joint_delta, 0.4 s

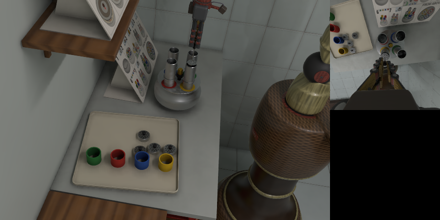R joints 22 -2 23 94 0 64 0, 502 -185 360, 0 0 -100, -37 -93 0, 10. Torso joints 251. Camera 883 1023 1168, -17 -70 -69, -98 15 9

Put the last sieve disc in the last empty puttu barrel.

R502501511510503475496490
